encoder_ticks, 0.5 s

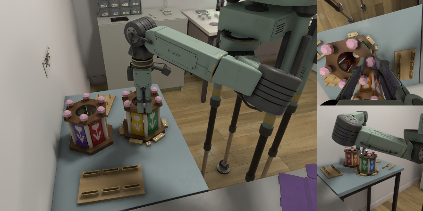R joints -50 104 69 124 67 99 142, 577 -96 158, 0 0 -100, 65 76 0, 23. Torso joints 618. Base. Camera 959 420 617, -53 -61 -59, -76 66 -1
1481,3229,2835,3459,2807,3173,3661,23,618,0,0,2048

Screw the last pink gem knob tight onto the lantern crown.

1481,3229,2834,3458,2807,3174,3666,34,618,0,0,2048
